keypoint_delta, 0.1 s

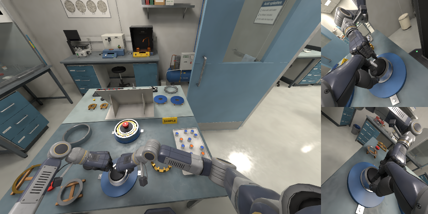R -179 613 195, -16 99 -1, -98 -16 -7, 1, tips 15 35 124, 16 56 126, 6 45 63, -10 43 56, -22 42 51. L -269 613 208, 16 99 1, -98 16 -7, 0, tips 15 -37 124, 16 -58 125, 6 -45 63, -10 -43 56, -22 -42 51. Base. Camera 682, 0 65 76, 100 0 0

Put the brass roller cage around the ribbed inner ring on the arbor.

R500501501511501500489497498t500493500i499510500m500499504r500498504l501498504 L500500500489503499510499501t500508500i499493500m500501505r500502505l501502503
